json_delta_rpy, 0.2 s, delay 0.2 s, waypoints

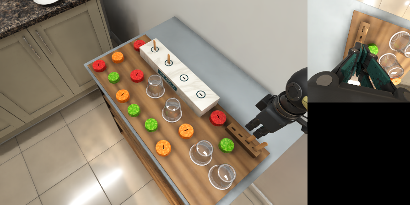R 680 -374 1010, 3 6 -100, -88 48 0, 1. Camera 360 -203 1566, 44 23 -87, 41 -91 -3

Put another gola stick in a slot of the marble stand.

{"arm": {"position": {"x": 15.8, "y": 30.5, "z": 27.1}, "rotation": {"roll": -0.2, "pitch": -0.1, "yaw": 0.1}, "grip": 0.00}}
